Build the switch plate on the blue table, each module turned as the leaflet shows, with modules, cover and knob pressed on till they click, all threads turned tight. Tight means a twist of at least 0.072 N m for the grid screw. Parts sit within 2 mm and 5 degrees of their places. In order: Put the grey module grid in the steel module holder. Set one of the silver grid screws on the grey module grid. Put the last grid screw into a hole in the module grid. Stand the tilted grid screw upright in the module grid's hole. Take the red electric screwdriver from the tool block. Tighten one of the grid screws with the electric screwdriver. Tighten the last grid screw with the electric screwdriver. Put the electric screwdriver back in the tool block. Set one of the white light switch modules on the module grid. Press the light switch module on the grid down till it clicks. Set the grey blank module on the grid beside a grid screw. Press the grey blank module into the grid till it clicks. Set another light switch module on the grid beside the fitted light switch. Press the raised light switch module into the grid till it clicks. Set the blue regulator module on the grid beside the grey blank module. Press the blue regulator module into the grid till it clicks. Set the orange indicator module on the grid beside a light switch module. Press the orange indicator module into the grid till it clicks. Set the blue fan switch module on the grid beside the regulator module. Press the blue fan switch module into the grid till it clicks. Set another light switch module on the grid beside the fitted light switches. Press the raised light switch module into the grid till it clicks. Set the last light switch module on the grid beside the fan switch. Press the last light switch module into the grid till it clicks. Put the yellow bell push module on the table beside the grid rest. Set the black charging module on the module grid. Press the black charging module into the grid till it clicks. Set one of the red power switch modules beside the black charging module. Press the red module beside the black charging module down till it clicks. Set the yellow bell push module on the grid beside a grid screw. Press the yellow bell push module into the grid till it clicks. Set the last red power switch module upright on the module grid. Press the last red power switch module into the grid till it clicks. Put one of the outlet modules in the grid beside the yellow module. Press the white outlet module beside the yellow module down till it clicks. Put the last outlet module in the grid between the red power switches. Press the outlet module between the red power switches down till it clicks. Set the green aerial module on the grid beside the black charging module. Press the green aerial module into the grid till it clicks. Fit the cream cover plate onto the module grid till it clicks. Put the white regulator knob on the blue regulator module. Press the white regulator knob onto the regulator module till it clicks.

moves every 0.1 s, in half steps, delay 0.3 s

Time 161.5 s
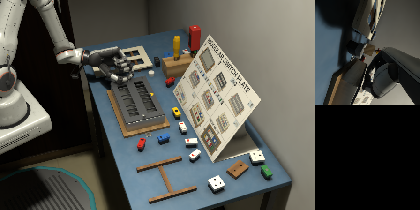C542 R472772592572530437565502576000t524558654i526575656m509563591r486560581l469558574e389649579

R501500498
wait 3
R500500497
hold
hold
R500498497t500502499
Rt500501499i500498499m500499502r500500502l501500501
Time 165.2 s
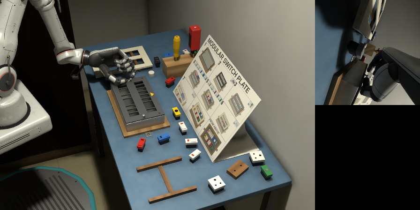C542 R472772592572530437565502576010t525545654i525589657m509562605r486557594l470555585e389649579

R506492495518498523500
R506494492521498525500
R507496493521498525500
R506496492520498524500
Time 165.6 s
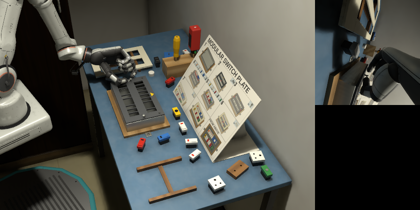C542 R473772591567545441565503576010t525544654i525589657m509562605r486557594l470555585e386643569

R507496493520498524500
R507496493520498524500
R507496493520498524500
R506496492518498523500
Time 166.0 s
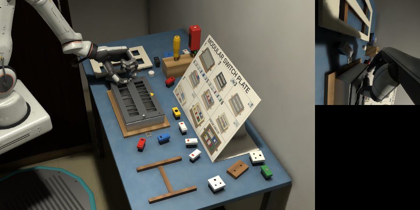C542 R474773591558565450563503578010t525544654i525589657m509562605r486557594l470555585e383637557

R506498492514498518500
R504498495510500510500
hold
R500498500500500500500
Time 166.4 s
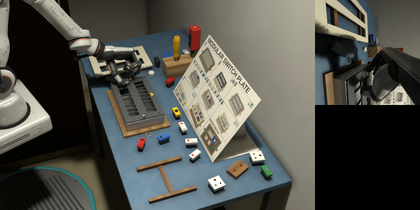C542 R475774590547579460561504579010t525544654i525589657m509562605r486557594l470555585e381635549

hold
hold
hold
hold
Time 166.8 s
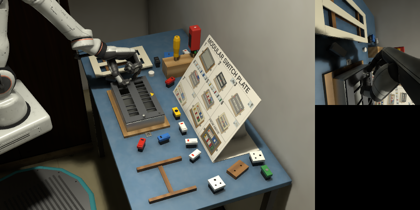C542 R475774590545580461562504579010t525544654i525589657m509562605r486557594l470555585e380635549

hold
R500500500
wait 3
R498498499t500505500i501495500
R496498499
Ri501495500
Rt499502500i500495500
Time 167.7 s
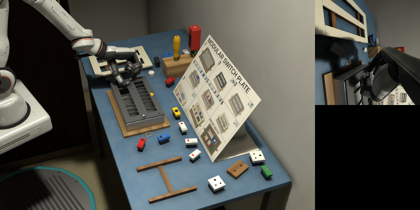C542 R475774590545580461562504579009t525545654i525588657m509562605r486557594l470555585e381635549

Rt500502500i500495500
Rt500502500i500495500
Rt500503500i500494499
Rt500504500i501494499
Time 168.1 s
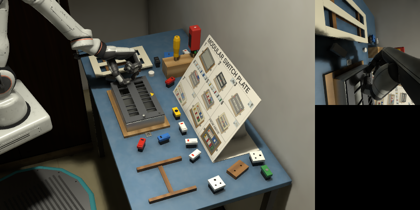C542 R475774590545580461562504579001t524550654i526582657m509562605r486557594l470555585e380635549

Rt500499500i500499499
R498500499t500501499i500498499m500500499r500500499l500500499
Rt501502498i501498498m500500495r500500496l500500496
R497498500496500492500t501504499i501497499l501500496
